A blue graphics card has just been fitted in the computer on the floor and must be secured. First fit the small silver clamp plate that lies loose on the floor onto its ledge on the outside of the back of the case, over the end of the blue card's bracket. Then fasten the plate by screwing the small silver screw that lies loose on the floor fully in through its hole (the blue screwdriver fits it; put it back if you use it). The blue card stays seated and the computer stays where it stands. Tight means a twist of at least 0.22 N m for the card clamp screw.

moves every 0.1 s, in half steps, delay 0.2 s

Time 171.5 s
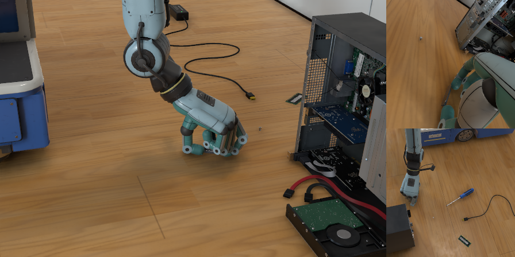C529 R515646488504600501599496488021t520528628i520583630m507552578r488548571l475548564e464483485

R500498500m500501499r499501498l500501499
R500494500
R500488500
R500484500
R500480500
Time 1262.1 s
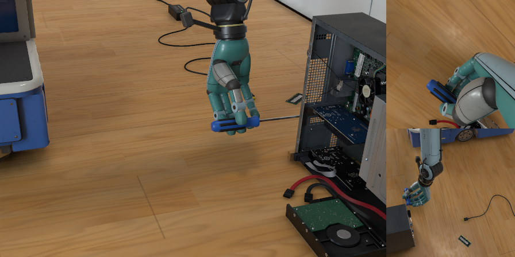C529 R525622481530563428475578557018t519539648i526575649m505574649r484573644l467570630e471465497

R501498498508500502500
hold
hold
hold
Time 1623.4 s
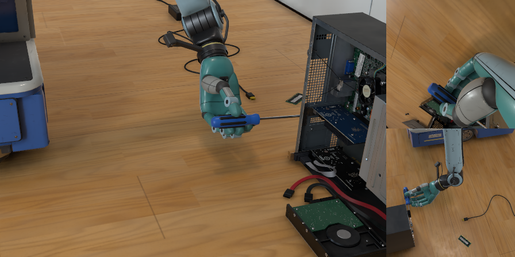C529 R523621481538498407493600495016t518539647i525573649m505574649r485570644l467573630e452502514

hold
hold
hold
hold
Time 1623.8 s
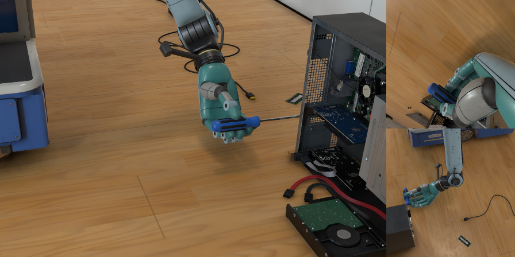C529 R523623480539494408498600493016t518539647i525573649m505574649r485570644l467573630e449506513

R502498508500504500500
R501498514503510499500
R501496517511510502500
R503492511520508505500e523452500
R503490507528504508500
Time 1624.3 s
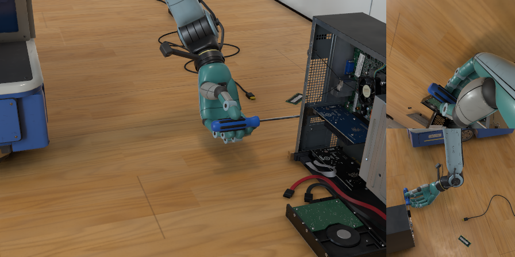C529 R523623482537495407498600493016t518539647i525573649m505574649r485570644l467573630e449507514

R503490499531500507500
R505492484525490506500
R506496471515480502500
R507500474498480499500
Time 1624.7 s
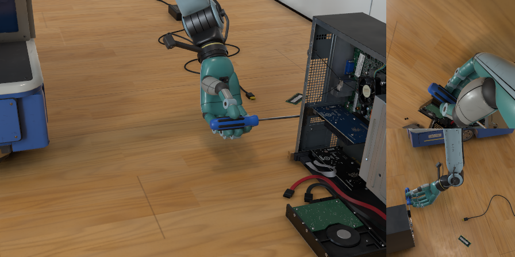C529 R523622482535508407494600506016t518539647i525573649m505574649r485570644l467573630e454495513

R505502484483486494500
R504504493473494490500
R503506499470498488500
R502502508476504490500
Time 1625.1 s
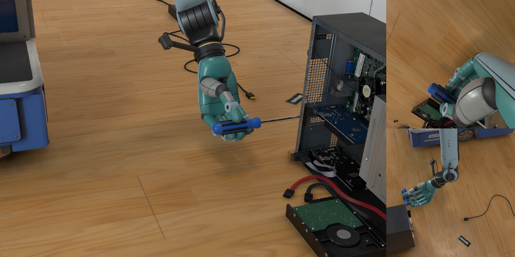C529 R524623479543509410493600507016t518539647i525573649m505574649r485570644l467573630e454493511

R499500516484510495500
R499498516
hold
hold
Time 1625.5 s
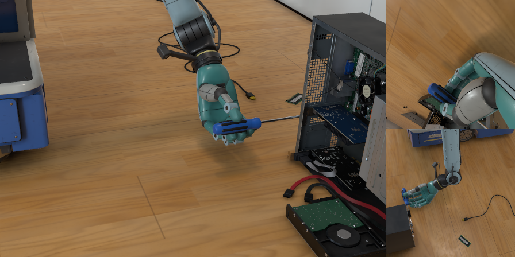C529 R523623480541495409498600493016t518539647i525573649m505574649r485570644l467573630e449506513

hold
hold
R497498501
R494498499
hold
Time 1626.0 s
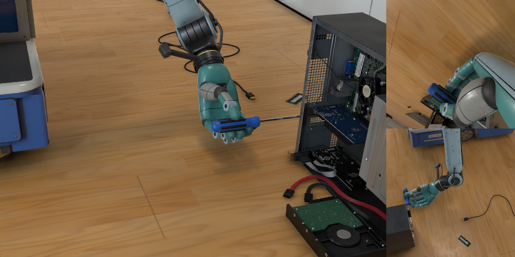C529 R523623480539494408498600492016t518539647i525573649m505574649r485570644l467573630e448506513

hold
hold
hold
R500500500
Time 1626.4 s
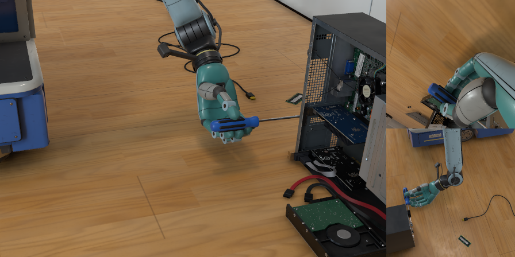C529 R523622480540494408498600492016t518539647i525573649m505574649r485570644l467573630e449506513

R502502501
hold
hold
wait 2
R504500500
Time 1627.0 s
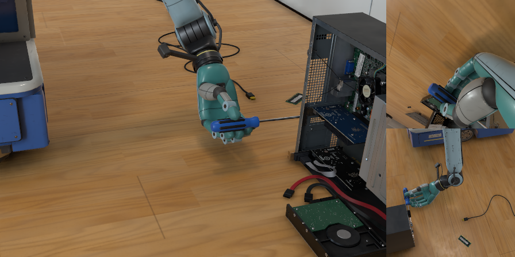C529 R523623480539494408498600492016t518539647i525573649m505574649r485570644l467573630e448506513

R508498502
Rt501521492i499483493m500494497
hold
hold
hold
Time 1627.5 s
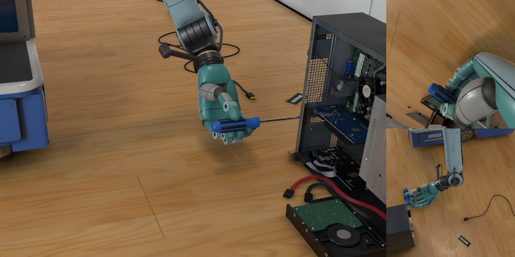C529 R523623480539494408498600492016t518539647i525573648m505574648r485570644l467573630e448507513

R502498501
R498498499501500498500
R497500498
hold
hold
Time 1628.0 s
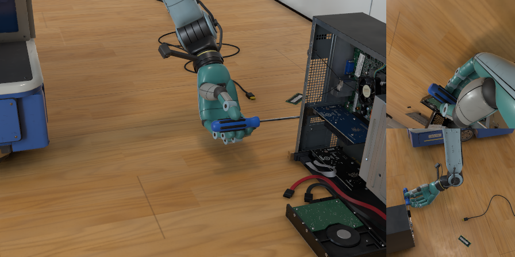C529 R523623480539494408498600493016t517539647i524573648m505573648r485570644l467573630e448506513

hold
hold
R504498500
R508498502
R508498502
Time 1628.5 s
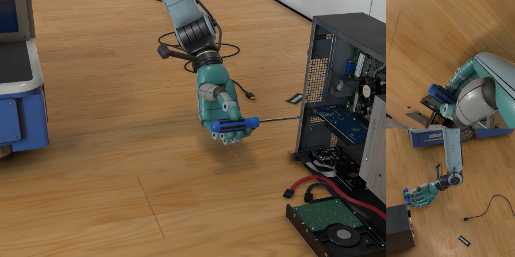C529 R523623480539494408499600493016t517539647i524573648m505573648r485570644l467573630e448506513

hold
hold
hold
R506504501501500494500
R506510501506498490500
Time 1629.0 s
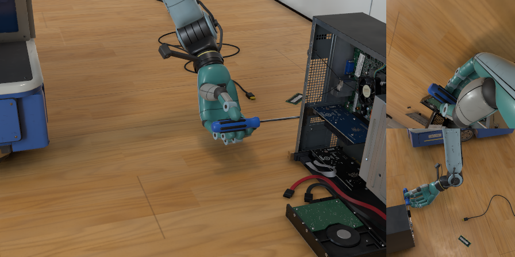C529 R523623480539494408498600493016t518539647i524573648m505573648r485570644l467573630e448507513

R506508501514498492500e513472498
R505500503524498499500
R505492503532498506500
R505488503534500509500
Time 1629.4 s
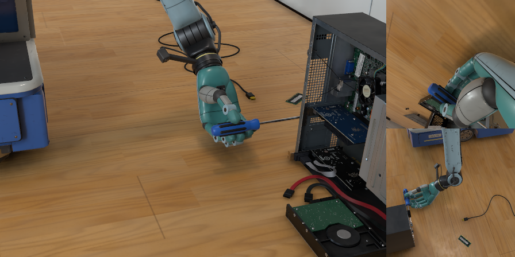C529 R523625480540498408502600498016t518539647i524573648m505573648r485570644l467573630e449505513

R505484508526506511500
R504480517513512513500
R504486517495512509500
R504492512480510502500
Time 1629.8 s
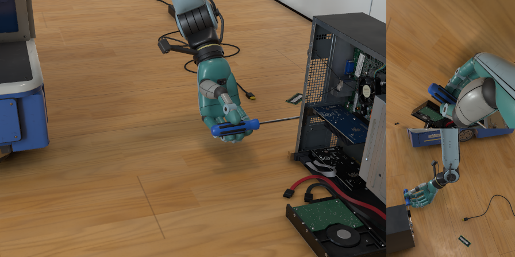C529 R523624481538513408496599512016t518539647i524573648m505573648r485570644l467573630e455493512

R505500508468504494500
R505504503466502491500
R505502496472494492500
R505498489484490495500
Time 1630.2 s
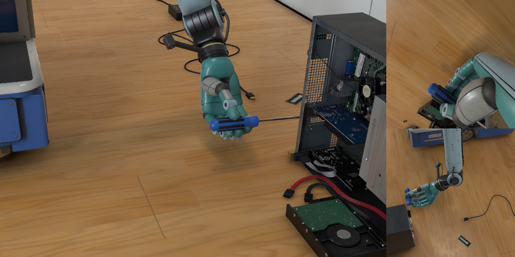C529 R523623482534501406496600500016t518539647i524573648m505573648r485570644l467573630e452503514

R505496489492488498500
hold
hold
R504496500
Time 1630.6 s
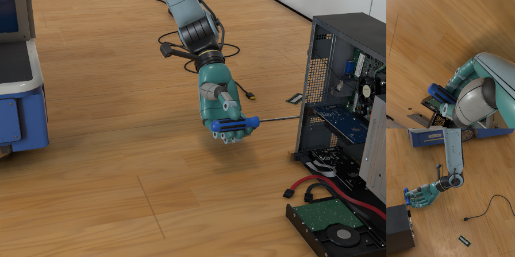C529 R523623481539494408498600493016t518539647i524573648m505573648r485570644l467573630e449507513

hold
hold
R505490503499500506500
R505484503500502512500
R505480503509502512500
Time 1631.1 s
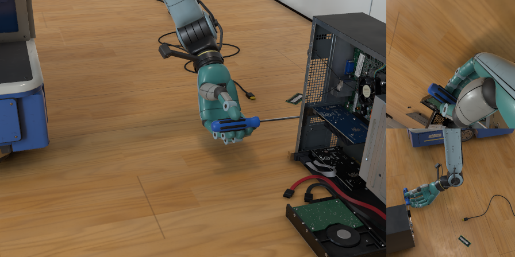C529 R523623481539494408498600492016t518539647i524573648m505573648r485570644l467573630e449506513

R505482503520502513500
R506484501530502512500
R506488499534502509500
R507496493528496503500i500484494m500495498
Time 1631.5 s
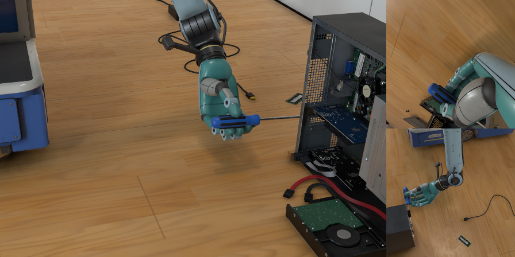C529 R523621481539503408491600499016t518539647i524573648m505573648r485570644l467573630e454497514

R507504485518490494500
R507510485499490490500
R506510490484492488500
R504508498472496488500
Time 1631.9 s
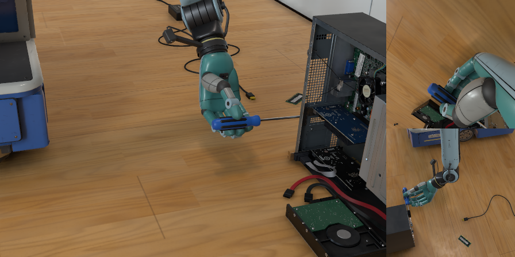C529 R524622479542513410491599510016t518539647i525573648m505573648r485570644l467573630e457489511

R503506502468498487500
R502504508474504489500
R501502517484510492500
R501500517
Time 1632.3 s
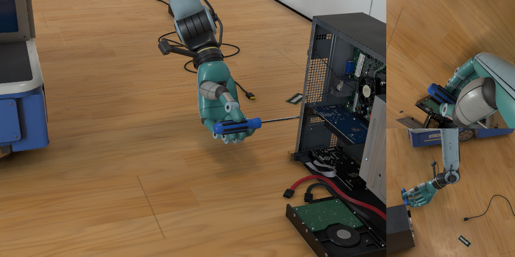C529 R524623479543498410496600496016t518539647i525573648m505573648r485570644l467573630e452501512

hold
hold
hold
hold
